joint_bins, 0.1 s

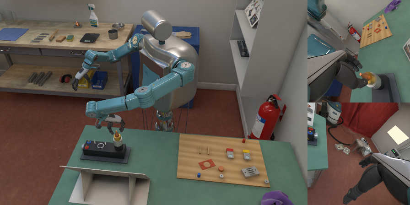R joints 29 47 -16 118 40 -90 31, 472 -315 249, 0 0 -100, 100 0 0, 96, tips 15 -12 123, 21 106 124, 4 106 125. L joints 90 12 -105 47 116 -111 -152, 475 175 222, 0 1 -100, 99 -13 0, 36, tips 16 -22 125, 23 -72 126, 6 -72 125. Torso joints 450. Base. Camera 866 1157 1283, -43 -64 -64, -83 56 -1

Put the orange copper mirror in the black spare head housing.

128 128 128 128 128 128 128 255 128 128 128 128 128 128 128 128 128 129 145 131 148 131 133 142 100 128 128 128 128 128 128 128 128 128 128 128 128 128
